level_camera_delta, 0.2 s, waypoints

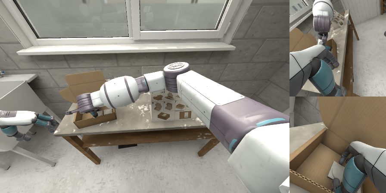R -330 578 436, 0 100 0, -30 0 95, 32, tips 24 22 137, 24 92 136, 9 56 79. L -504 455 232, 0 100 0, -84 0 -54, 70, tips 21 -13 153, 30 -104 155, 6 -104 155. Base. Head -24 43. Camera 1360, 0 68 73, 100 0 0

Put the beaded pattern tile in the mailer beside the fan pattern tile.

R500494500500500500503t499497505i499504506m500499503 L500500500500500500499t500500500i500500500m500500500 B500500500
